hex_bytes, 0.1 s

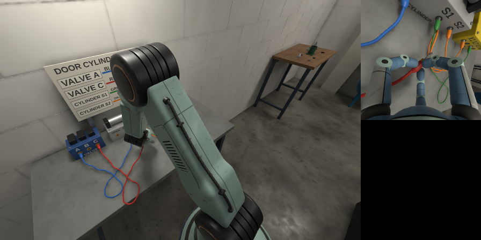R -197 633 545, -9 76 64, 86 -27 44, 12, tips 0 -15 132, 10 5 132, -14 7 132. Base. Camera 704, 0 68 73, 100 0 0

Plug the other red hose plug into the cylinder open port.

8826EA8248B285F6E7FF3800800800800800800800800800800800800
